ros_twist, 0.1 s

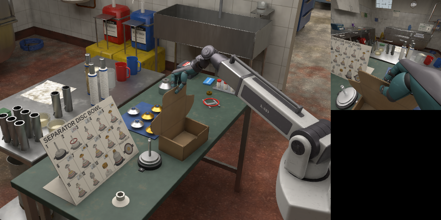R 636 -285 283, 15 48 -86, 96 -29 0, 0, tips 15 39 122, 21 54 121, 4 53 123, -13 52 119, -27 50 106. Base. Camera 273 1201 1077, 23 -83 -51, -96 -27 1

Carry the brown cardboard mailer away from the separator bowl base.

twist: {linear: {x: -0.012, y: 0.003, z: 0.026}, angular: {x: 0.00, y: 0.00, z: 0.00}}
gripper: {position: 0.000}
thumb: {thumb_x: 0.000, thumb_y: 0.000, thumb_z: 0.000}
index: {index_x: 0.000, index_y: 0.000, index_z: 0.000}
middle: {middle_x: 0.000, middle_y: 0.000, middle_z: 0.000}
ring: {ring_x: 0.000, ring_y: 0.000, ring_z: 0.000}
little: {little_x: 0.000, little_y: 0.000, little_z: 0.000}
cmd_vel: {linear: {x: 0.000, y: 0.000}, angular: {z: 0.00}}
